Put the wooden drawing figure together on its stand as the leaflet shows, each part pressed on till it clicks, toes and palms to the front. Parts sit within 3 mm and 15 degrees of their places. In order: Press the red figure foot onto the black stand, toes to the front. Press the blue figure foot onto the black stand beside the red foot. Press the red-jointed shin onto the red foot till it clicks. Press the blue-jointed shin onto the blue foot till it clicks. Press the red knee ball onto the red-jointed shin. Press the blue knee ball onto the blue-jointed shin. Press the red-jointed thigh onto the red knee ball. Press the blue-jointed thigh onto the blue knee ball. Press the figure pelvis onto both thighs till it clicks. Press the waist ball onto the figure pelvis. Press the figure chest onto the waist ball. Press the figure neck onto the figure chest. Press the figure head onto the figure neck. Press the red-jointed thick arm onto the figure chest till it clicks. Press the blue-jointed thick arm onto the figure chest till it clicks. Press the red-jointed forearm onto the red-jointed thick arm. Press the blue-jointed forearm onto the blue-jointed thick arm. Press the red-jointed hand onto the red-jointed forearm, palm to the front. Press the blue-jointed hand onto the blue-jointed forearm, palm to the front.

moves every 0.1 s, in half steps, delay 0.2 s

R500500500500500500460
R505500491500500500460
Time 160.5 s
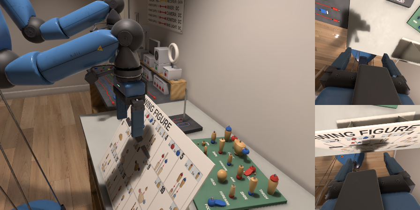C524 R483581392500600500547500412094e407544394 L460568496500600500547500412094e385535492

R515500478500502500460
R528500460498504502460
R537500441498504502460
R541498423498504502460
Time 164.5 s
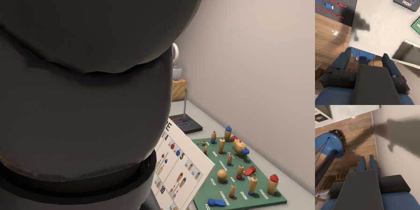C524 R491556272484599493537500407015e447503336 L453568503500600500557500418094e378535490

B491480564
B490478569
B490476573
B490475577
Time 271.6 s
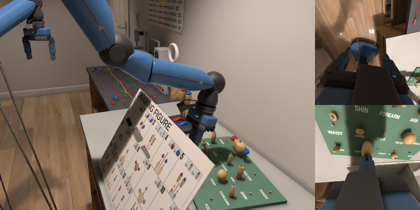C524 R534615426478597488549500413005e471536417 L374569517500600500600500499094e341536449

R504442566499534502500
R505452569502536501500
R505456569502536501500
R503456568502536501500
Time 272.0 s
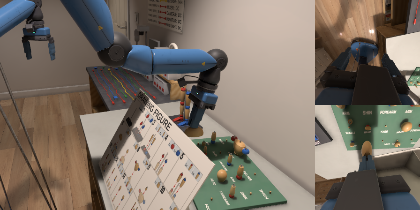C524 R534601439476597492529500404005e473535421 L374569517500600500600500499094e341536449

R503456568500536500500
R503456568500536500500
R506454567500538500500
R506454567502538501500
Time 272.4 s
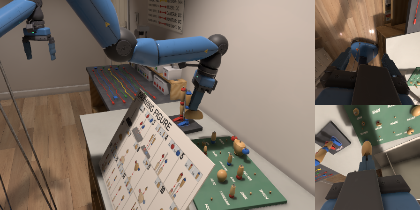C524 R535591454474597500501500400005e476532426 L374569517500600500600500499094e341536449

R505456569502536501500
R506456567500536500500
R504456566500536500500
R502460565502536501500
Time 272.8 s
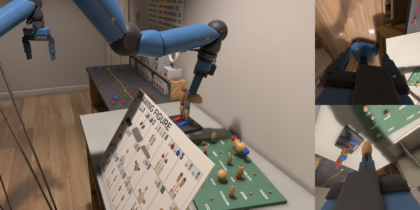C524 R536581469475597507473500404005e479529432 L374569517500600500600500499094e341536449

R501472563500538500500
R495486561500538500500
R493500555500536500500
R488512551500534500500
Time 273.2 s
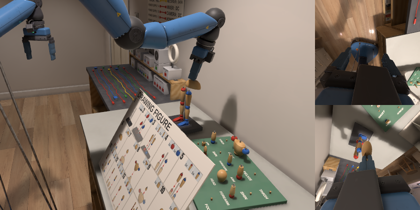C524 R537574483478597513447500415005e480526437 L374569517500600500600500499094e341536449

R488516542503530499500
R489516532503524499500
R494512521500516500500
R496508511500510500500
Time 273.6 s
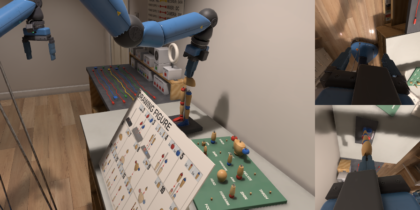C524 R534577494482597519428500431005e478526440 L374569517500600500600500499094e341536449

R498506506500506500500
R499504504500504500500
hold
hold
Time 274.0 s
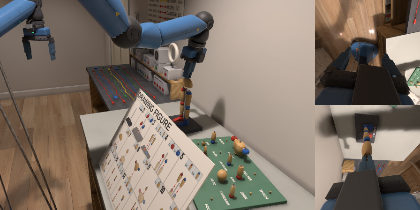C524 R533579497483597520423500436005e477527440 L374569517500600500600500499094e341536449

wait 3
R500502500
R498506499
R498508499500502500500
R498510499
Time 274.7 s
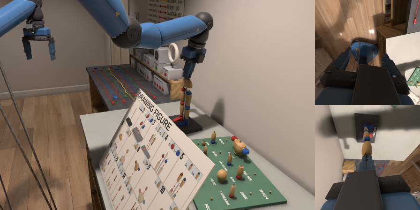C524 R533579497484597520423500437005e477527440 L374569517500600500600500499094e341536449

R498510499
R500510500
R500508500
R500508500
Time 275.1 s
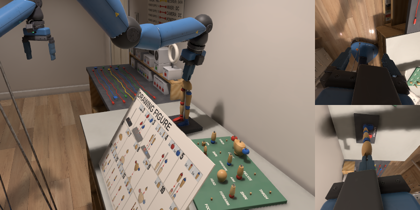C524 R533582497484597520422500437005e477527440 L374569517500600500600500499094e341536449

R499508497
R499508497
R500508500
R500510500
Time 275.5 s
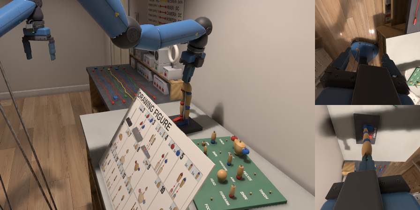C524 R533583497484597520422500437005e477527440 L374569517500600500600500499094e341536449

R500514500
R498516499
R502502501
R500502500
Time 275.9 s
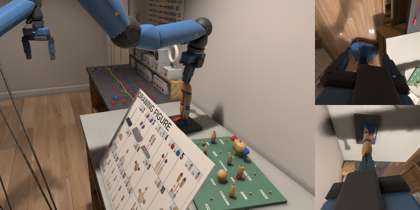C524 R533584497484597521422501437005e477527440 L374569517500600500600500499094e341536449

hold
hold
hold
hold
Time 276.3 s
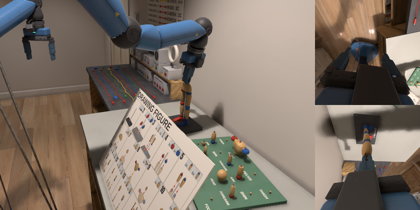C524 R533584497484597520422500437005e477527440 L374569517500600500600500499094e341536449

R501498498
R501496498500500500510
R498494499
hold
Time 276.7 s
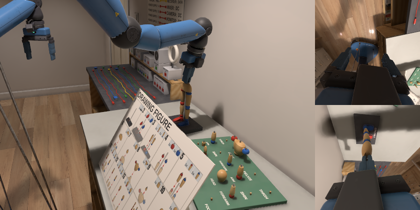C524 R533584497484597520422500437005e477527440 L374569517500600500600500499094e341536449

hold
hold
hold
R501498498
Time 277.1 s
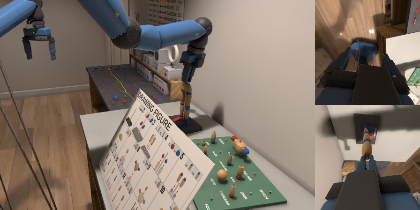C524 R533583497484597520422500437015e477527440 L374569517500600500600500499094e341536449

R501486498
R501474492500498500500
R500484468500490500500
R500504440500482500500
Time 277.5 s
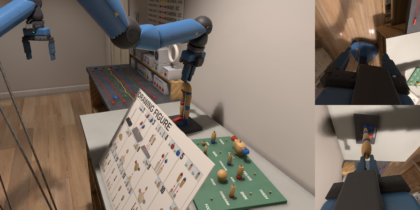C524 R533581497484597520422500437015e476527439 L374569517500600500600500499094e341536449

R500524418500474500500
R500536408500470500500
R501542404500470500500
R502544402500470500500
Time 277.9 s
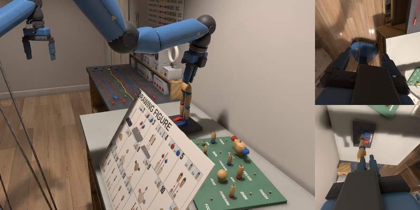C524 R533583482481597518433501426015e474531432 L374569517500600500600500499094e341536449

R502542402500470500500
R502542402498470499500
R500542401498468499500
R500542401500468500500
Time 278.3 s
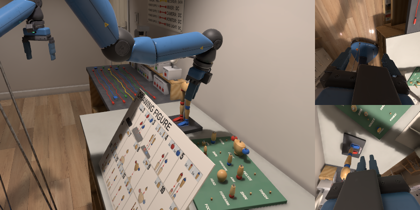C524 R534593461478597513452501412015e472535423 L374569517500600500600500499094e341536449

R500542401500470500500
R502542402498470499500
R502542402498468499500
R502542402500468500500
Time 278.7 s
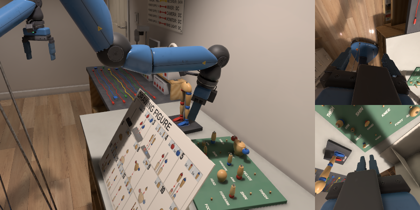C524 R534602439475597508474501404015e471536416 L374569517500600500600500499094e341536449

R502542402500470500500
R502540402498470499500
R502538408498472499500
R503536417498474499500
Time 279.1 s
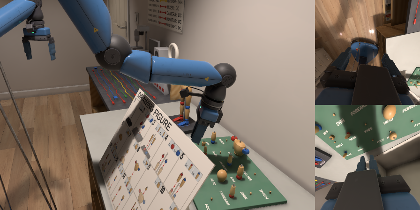C524 R534612417474597502497501400015e473536410 L374569517500600500600500499094e341536449

R502528434498478499500
R501518453498484499500
R502512468500490500500
R501508481500494500500
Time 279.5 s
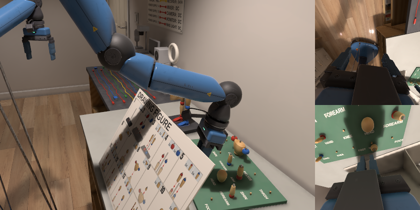C524 R535619400474597497515501401015e475535406 L374569517500600500600500499094e341536449

R503504488
R500502494500498500500
hold
R498500499
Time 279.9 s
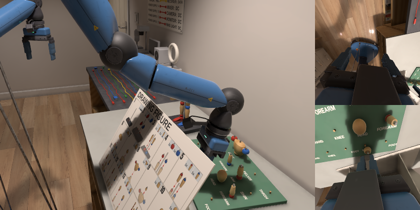C524 R535621396474597496519501402015e477534404 L374569517500600500600500499094e341536449

hold
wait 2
R500512500498500499500
R500526500
R500528500
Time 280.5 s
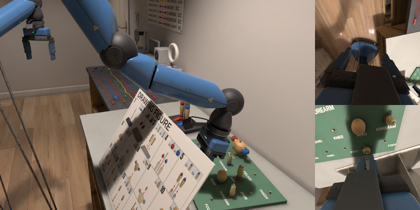C524 R535621396474597495520501402015e477534404 L374569517500600500600500499094e341536449

R502522501
R500516500
R500510500
hold
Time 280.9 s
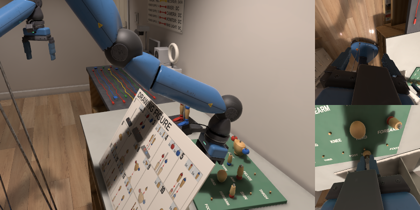C524 R535627396474596495520500402015e481531404 L374569517500600500600500499094e341536449

hold
R500500500501500498485
hold
hold
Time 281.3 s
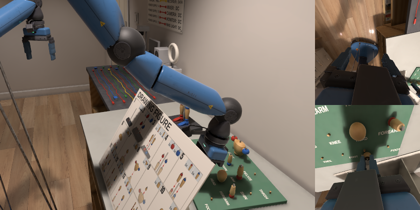C524 R535628396475597495520500402015e481531404 L374569517500600500600500499094e341536449

hold
hold
hold
hold
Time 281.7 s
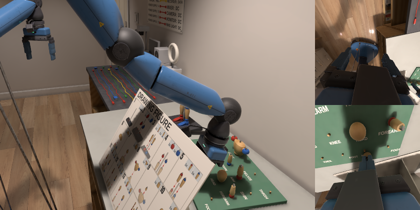C524 R535628396475597495520500402005e481531404 L374569517500600500600500499094e341536449

hold
R498484499
R499466502
R499446508
R500428515
R498418532
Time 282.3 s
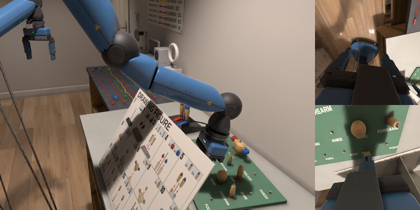C524 R535621397476597495520500402005e475534405 L374569517500600500600500499094e341536449

R498418549
R499430568499500502500
R499446584499502502500
R499460594
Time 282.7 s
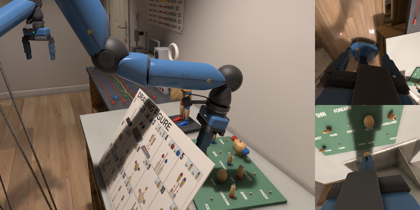C524 R535604407476597495520500402005e470537409 L374569517500600500600500499094e341536449

R500468597
R500470597
R500468597
R499468596502502501500
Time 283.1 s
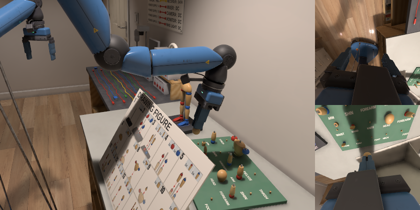C524 R535596428475597494519499402005e471536416 L374569517500600500600500499094e341536449

R499470596
R499470596
R500468597
R500470597
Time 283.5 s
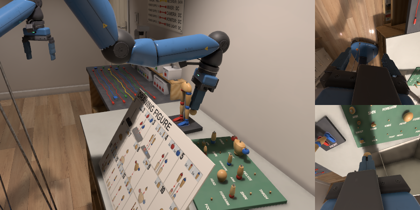C524 R535589450475597495518500402005e475533425 L374569517500600500600500499094e341536449

R501470595500502500500
R499468594
R499468596
R500470592
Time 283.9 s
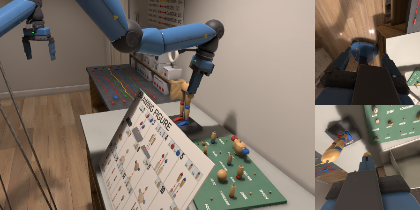C524 R535582471475597495518499402005e480527436 L374569517500600500600500499094e341536449

R499472584
R500478566
R500484549
R500488532
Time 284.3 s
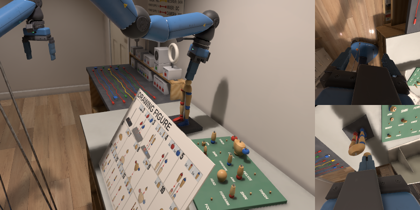C524 R535577490475597495518499402005e484518446 L374569517500600500600500499094e341536449

R501492520
R500496511
R500496506
R500498504
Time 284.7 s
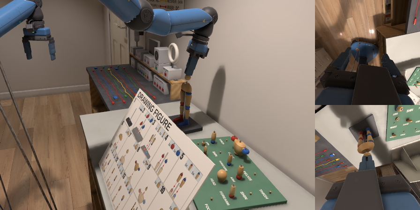C524 R535575495475597495518499402005e486514450 L374569517500600500600500499094e341536449

hold
hold
hold
hold
hold
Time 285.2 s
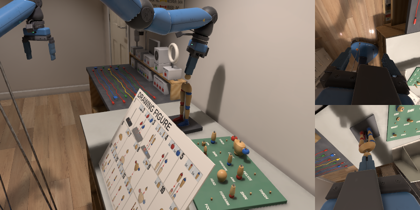C524 R535575496475597495518499402005e486514450 L374569517500600500600500499094e341536449

hold
R498504499
R498508499
R498510499
R500508500
R501508498
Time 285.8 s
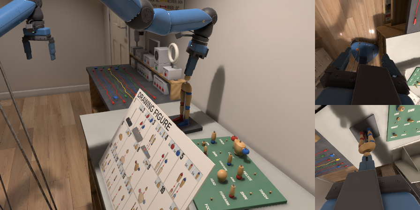C524 R534576496475597495518499402005e486514450 L374569517500600500600500499094e341536449

R501508498
R500510500
R500508500
R500508500
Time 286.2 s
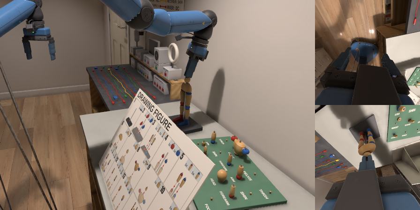C524 R535578495475597495518500402005e486513450 L374569517500600500600500499094e341536449

R500508500
R500508500
R500512500
R500514500
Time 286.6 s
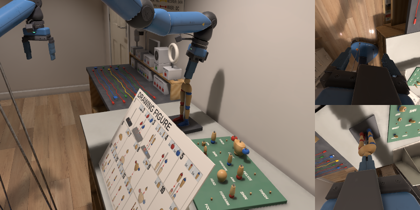C524 R534579495475597495518500402005e486513451 L374569517500600500600500499094e341536449

R500518500
hold
R502502501
hold
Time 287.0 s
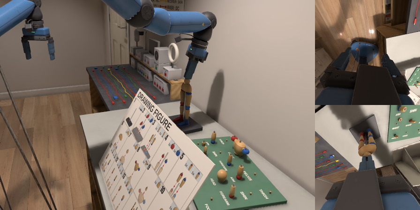C524 R534579495475597495518500402005e487512451 L374569516500600500600500499094e341536449

hold
hold
hold
hold
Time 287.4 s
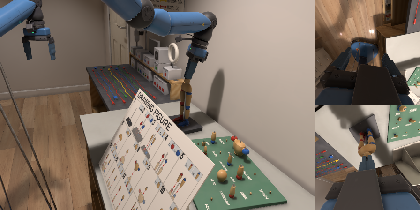C524 R534579495475597495518499402005e486513451 L374569517500600500600500499094e341536449

R502502501500502500510
hold
hold
hold
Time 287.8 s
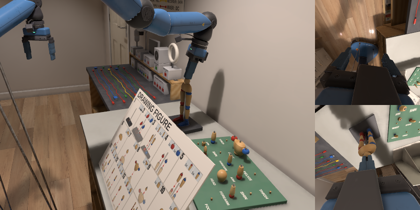C524 R534579496475597495517499401006e486513451 L374569517500600500600500499094e341536449

hold
R498500499
R498494499
R498478499
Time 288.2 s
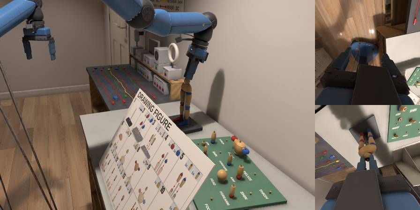C524 R535580496475597495517499401015e486513451 L374569517500600500600500499094e341536449

R506474491501500496500
R521490474504498491500
R535512454504498484500
R548534437504500478500
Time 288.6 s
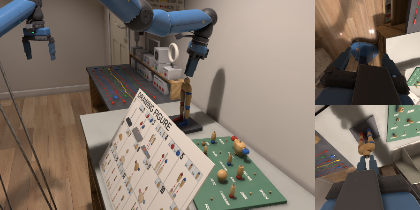C524 R536576493478598496517500402015e485516448 L374569517500600500600500499094e341536449

R556548428504500474500
R560550425505500472500
R560550425505498470500
R559550427505498470500
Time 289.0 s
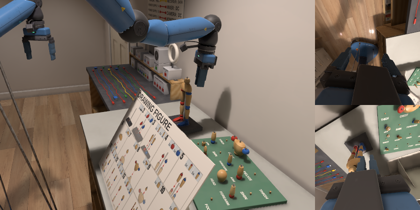C524 R548585478496600500517500402015e481524438 L374569517500600500600500499094e341536449

R559548427505500470500
R560546425505500470500
R560548425505498472500
R559548427505498472500
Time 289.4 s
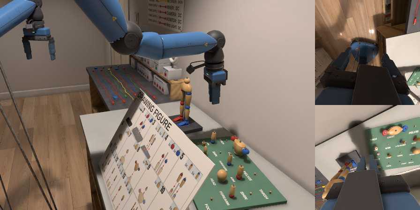C524 R562596462519598504518501402015e477531428 L374569517500600500600500499094e341536449

R558546428505500472500
R554542433505500472500
R544536442505500476500
R532528457503500482500
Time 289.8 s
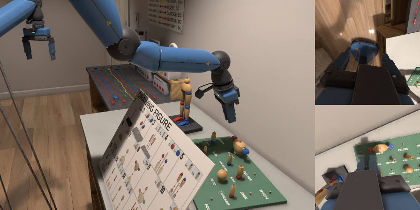C524 R575606446539592508519500402015e477532421 L374569517500600500600500499094e341536449

R525518469503500488500
R516512481501500492500
R509506488500500494500
R505504493
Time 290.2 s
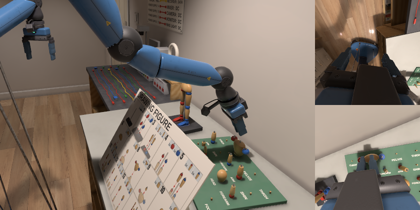C524 R580611438548587510519500402015e479532418 L374569517500600500600500499094e341536449

R504502495501500498500
hold
hold
hold
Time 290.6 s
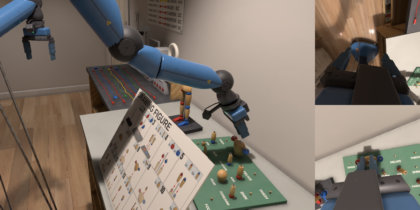C524 R581612437549586510519500402015e479531417 L374569517500600500600500499094e341536449

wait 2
R500512500
R499524502
R499524502
R498520499
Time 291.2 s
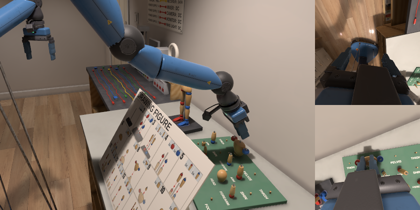C524 R581615438549586510519500402015e481530418 L374569517500600500600500499094e341536449

R498512499
R498508499
R500504500
hold
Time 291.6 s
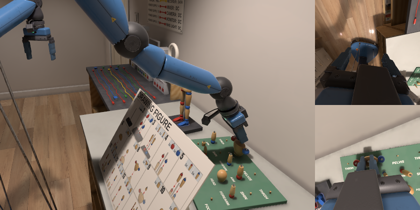C524 R581618438549586510519500402015e483529418 L374569517500600500600500499094e341536449

hold
R500498500499500502485
hold
R500500500
